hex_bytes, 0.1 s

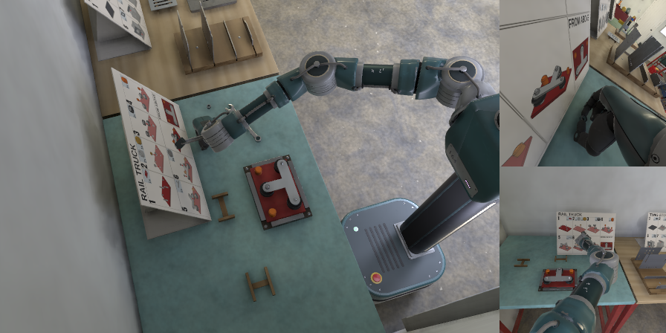R -160 1250 670, -12 99 -4, -32 0 95, 2, tips 18 34 106, 18 58 108, 7 44 68, -10 40 61, -21 39 55. Base. Camera 1245, 0 91 42, 100 0 0

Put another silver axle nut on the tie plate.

800800800800800800FE68008008008008008008008007F380180B7ED800800800800800800
